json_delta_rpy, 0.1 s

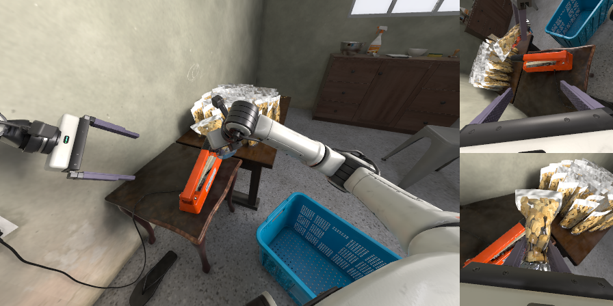R 596 -193 666, 68 -6 -73, 5 -99 13, 49. L 613 104 697, 27 -68 -68, -79 24 -56, 128. Head -23 38. Camera 150 -34 998, 73 -31 -61, -39 -92 0

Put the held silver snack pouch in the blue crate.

{"right": {"position": {"x": -12.8, "y": -16.1, "z": -10.8}, "rotation": {"roll": 2.0, "pitch": 1.1, "yaw": -3.3}, "grip": 0.37}, "left": {"position": {"x": 0.0, "y": 0.1, "z": 0.0}}}
